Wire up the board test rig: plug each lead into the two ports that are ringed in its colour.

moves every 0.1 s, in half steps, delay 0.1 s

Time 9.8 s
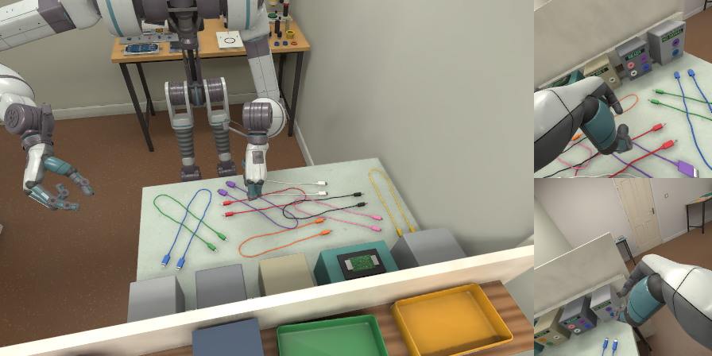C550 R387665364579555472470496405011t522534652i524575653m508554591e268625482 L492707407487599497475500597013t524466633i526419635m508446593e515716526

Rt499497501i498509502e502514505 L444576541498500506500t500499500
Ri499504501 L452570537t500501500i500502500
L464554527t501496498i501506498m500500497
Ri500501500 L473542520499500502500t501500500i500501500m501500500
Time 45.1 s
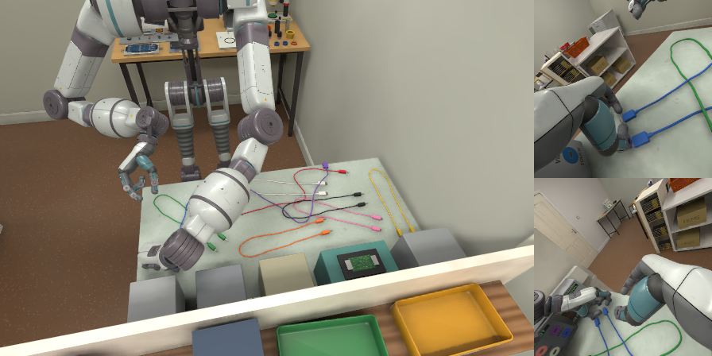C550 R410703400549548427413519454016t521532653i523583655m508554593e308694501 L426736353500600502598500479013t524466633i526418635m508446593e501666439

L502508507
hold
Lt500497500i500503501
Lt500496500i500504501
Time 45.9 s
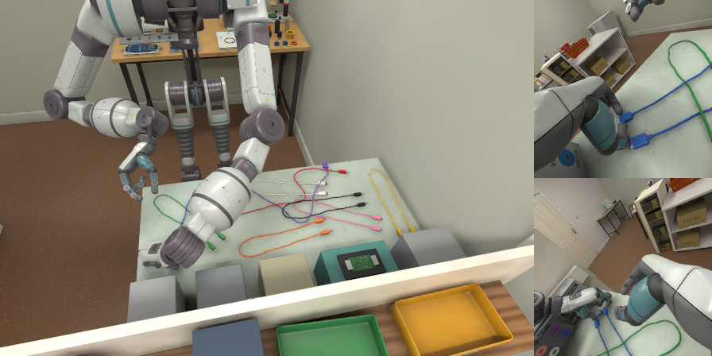C550 R410704401549548427413518454016t521532653i523583655m508554593e308694501 L426737354500600502598500479007t524462633i526423635m508446593e502667441

Lt500498500i500504501
Lt500497500i500504501
Lt501501500i500500501
Lt501498499i500501499m500500499
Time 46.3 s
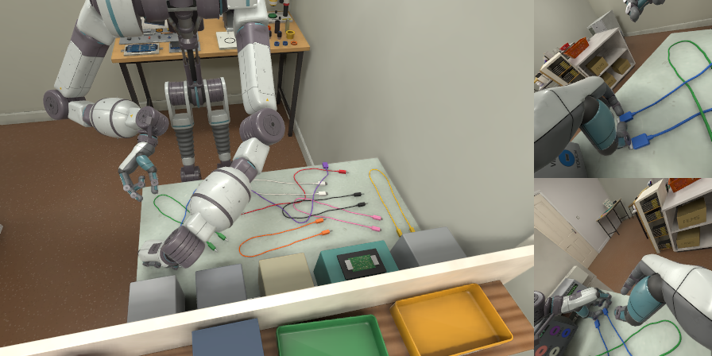C550 R410703401549548427413518454016t521532653i523583655m508554593e308695501 L426736354500600502598500479004t524461633i527426635m508446593e502667441

Lt501496498i501503498m501501496
Lt501494498i501505498
Lm500500496
Lt501494499i501506499m500500496
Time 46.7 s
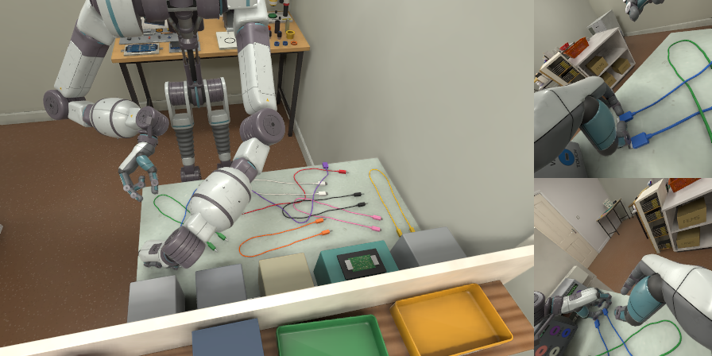C550 R410703401549548427413518454016t521532653i523583655m508554593e308695501 L427737354500600502598500479002t524460632i527427634m509447589e502667441

Lm500500496
Lt501494498m500500496
hold
L502504501m500500496
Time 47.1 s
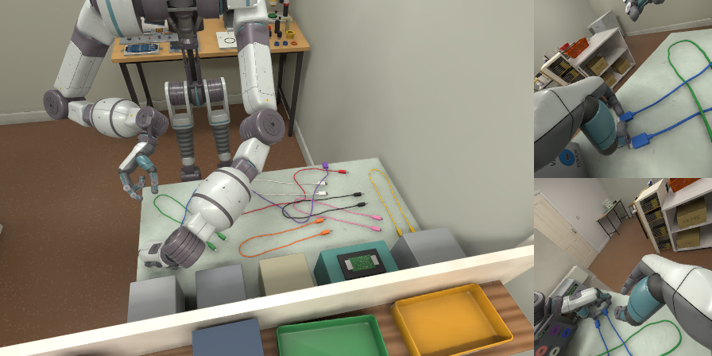C550 R410703401549548427413518454016t521532653i523583655m508554593e308694501 L426737354500600502598500479002t524459633i527427634m509446584e502667441

L504490501
L504476501500498500500
L503468503500486500500i501506497m500499498
L504472508500474500500
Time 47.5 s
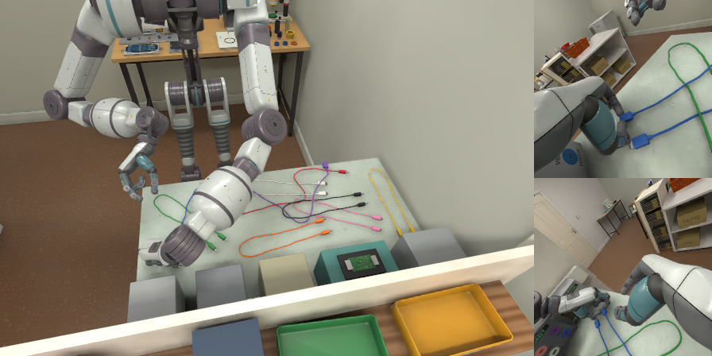C550 R410703400549548427413519454016t521532653i523583655m508554593e308695501 L427734354500600502598500480002t524459633i527427635m509446581e504667441

L507482515500466500500
L509486516500464500500m500499498
L509488521500464500500
R501502498 L508488520500462500500
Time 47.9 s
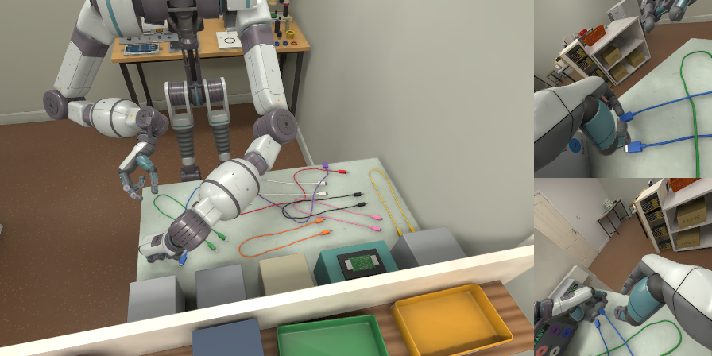C550 R410703401549548427413519454016t521532653i523583655m508554593e308694501 L428730357500600502600500503003t524459633i527427635m509445579e513671446

R509510486 L509492521499462502500e552520537
R519520473 L509494521499462502500e546518536
R530530460 L513496522500464500500
R535536451 L511496521500464500500
